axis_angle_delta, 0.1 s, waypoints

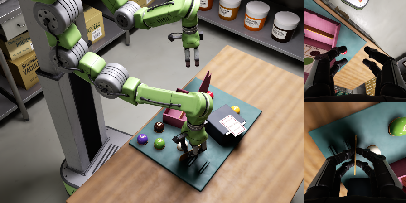R 549 -184 914, 0 0 -100, -86 51 0, 0, tips 18 -6 146, 18 8 146, -18 6 146, -18 -7 146. L 414 170 1033, 13 5 -99, -36 93 0, 42, tips 18 29 147, 18 -29 147, -18 -29 147, -18 29 147. Base. Camera 720 -908 1972, -28 62 -73, 91 41 0

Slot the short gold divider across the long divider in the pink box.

right position: -0.9 0.2 2.6; rotation: 0.03 -0.02 1.00 0.5; thumb: 0.0 1.0 -0.6; index: 0.0 -1.5 -0.7; middle: 0.0 -1.6 -0.8; ring: 0.0 1.5 -0.7
left position: 0.0 0.0 0.0; gripper: 4.3; thumb: 0.0 0.0 0.0; index: 0.0 0.0 0.0; middle: 0.0 0.0 0.0; ring: 0.0 0.0 0.0
base: 0.0 0.0 0.0
